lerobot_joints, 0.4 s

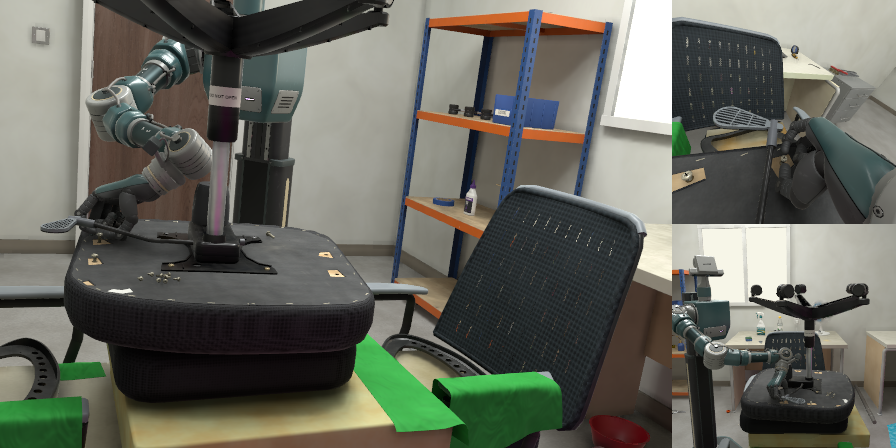R joints 63 -4 -85 64 22 -111 153, 605 66 821, 42 -2 -91, 12 -99 8, 4, tips 14 33 105, 23 60 108, 7 44 70, -10 41 63, -21 40 57. Torso joints 672. Camera 1526 888 1144, -91 -37 -21, -40 91 11
{"j1.pos": 63.4, "j2.pos": -4.5, "j3.pos": -84.9, "j4.pos": 64.4, "j5.pos": 22.4, "j6.pos": -111.1, "j7.pos": 153.1, "grip.pos": 4, "thumb_x.pos": 13.7, "thumb_y.pos": 32.9, "thumb_z.pos": 105.5, "index_x.pos": 22.9, "index_y.pos": 59.6, "index_z.pos": 107.6, "middle_x.pos": 6.7, "middle_y.pos": 44.0, "middle_z.pos": 70.1, "ring_x.pos": -10.2, "ring_y.pos": 40.8, "ring_z.pos": 63.3, "little_x.pos": -21.5, "little_y.pos": 40.3, "little_z.pos": 57.0, "t1.pos": 671.9}

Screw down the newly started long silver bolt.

{"j1.pos": 63.4, "j2.pos": -4.4, "j3.pos": -84.9, "j4.pos": 64.4, "j5.pos": 22.4, "j6.pos": -111.1, "j7.pos": 153.1, "grip.pos": 0, "thumb_x.pos": 10.8, "thumb_y.pos": 39.5, "thumb_z.pos": 104.6, "index_x.pos": 24.6, "index_y.pos": 51.4, "index_z.pos": 106.6, "middle_x.pos": 6.7, "middle_y.pos": 44.0, "middle_z.pos": 72.1, "ring_x.pos": -10.2, "ring_y.pos": 40.7, "ring_z.pos": 65.8, "little_x.pos": -21.4, "little_y.pos": 39.8, "little_z.pos": 58.8, "t1.pos": 671.9}
